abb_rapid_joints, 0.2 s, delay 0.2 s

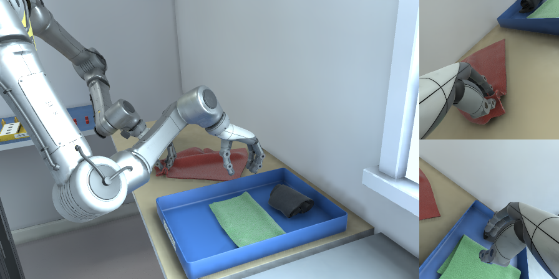R joints 14 27 -36 109 3 -75 47, 586 -200 128, 2 0 -100, 100 -2 2, 40, tips 14 22 134, 25 79 135, 6 79 135, -11 79 132. L joints 34 44 -96 112 -11 -67 101, 441 119 29, 1 0 -100, -99 16 -2, 2, tips 18 -46 132, 24 -65 135, 6 -65 136, -11 -60 132. Torso joints 924. Base. Camera 198 -1016 571, 32 87 -37, 93 -37 -6
T_ROB_R: MoveAbsJ [14.0,27.5,-36.2,109.2,3.5,-75.0,47.4], vmax, fine, tool0;
T_ROB_R: g_MoveTo 40.2;
T_ROB_R: Set_thumb [14.0,22.4,134.0];
T_ROB_R: Set_index [24.8,79.0,135.0];
T_ROB_R: Set_middle [6.4,78.7,135.4];
T_ROB_R: Set_ring [-11.2,79.1,131.8];
T_ROB_L: MoveAbsJ [34.0,43.8,-96.2,111.8,-11.0,-67.0,100.7], vmax, fine, tool0;
T_ROB_L: g_MoveTo 2.3;
T_ROB_L: Set_thumb [18.1,-46.3,131.6];
T_ROB_L: Set_index [24.1,-64.5,135.5];
T_ROB_L: Set_middle [6.2,-65.2,135.8];
T_ROB_L: Set_ring [-11.3,-60.4,131.7];
Set_torso [923.7];
Set_base [0.0,0.0,0.0];

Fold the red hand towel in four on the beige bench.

T_ROB_R: g_MoveTo 40.4;
T_ROB_R: Set_thumb [13.6,22.5,134.0];
T_ROB_R: Set_index [25.1,78.8,134.7];
T_ROB_R: Set_middle [6.8,79.1,135.7];
T_ROB_L: g_MoveTo 30.5;
T_ROB_L: Set_thumb [14.0,-25.5,133.8];
T_ROB_L: Set_index [24.5,-76.4,135.4];
T_ROB_L: Set_middle [6.3,-77.4,134.8];
T_ROB_L: Set_ring [-11.3,-73.4,131.3];
